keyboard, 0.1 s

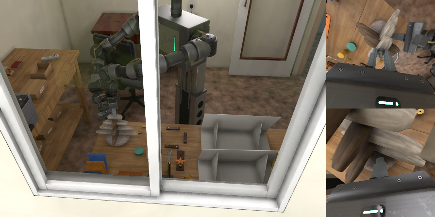R -343 1269 1344, 39 70 -60, -84 0 -55, 0. L -304 1111 1299, 0 100 0, -28 0 96, 21. Base. Camera 1323, -1 64 77, 100 1 0

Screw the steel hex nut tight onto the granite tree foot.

L> q12
